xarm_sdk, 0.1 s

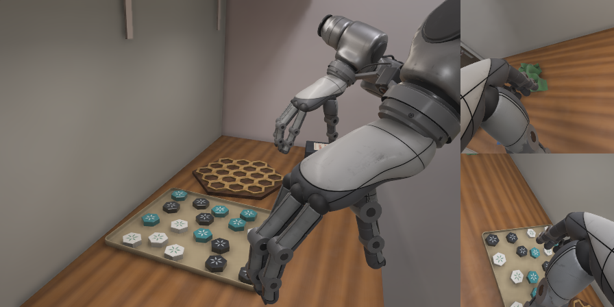R 395 -402 252, -1 0 -100, 100 0 -1, 104, tips 9 -10 133, 25 112 135, 7 113 135, -11 113 131. L 616 6 290, 0 0 -100, -100 0 0, 104, tips 9 10 133, 25 -112 135, 6 -113 135, -11 -113 131. Base. Camera 799 266 514, -30 -89 -36, -95 30 4
right.set_servo_cartesian([394.7, -402.1, 252.2, -179.7, -0.1, 90.1])
right.set_gripper_position(850)
right.move_thumb(8.8, -10.0, 133.1)
right.move_index(24.9, 112.2, 134.9)
right.move_middle(6.5, 112.7, 135.3)
right.move_ring(-11.4, 113.1, 131.3)
left.set_servo_cartesian([615.8, 5.6, 289.6, 179.7, 0.0, -90.0])
left.set_gripper_position(850)
left.move_thumb(8.8, 9.9, 133.1)
left.move_index(24.9, -112.4, 134.9)
left.move_middle(6.5, -112.6, 135.3)
left.move_ring(-11.3, -113.2, 131.3)
base.move(0.0, 0.0, 0.0)

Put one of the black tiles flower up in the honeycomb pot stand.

right.set_servo_cartesian([392.7, -402.7, 252.6, -179.8, -0.2, 90.0])
left.set_servo_cartesian([613.7, 5.0, 290.7, 179.8, 0.1, -90.0])
base.move(9.7, 0.8, 0.8)
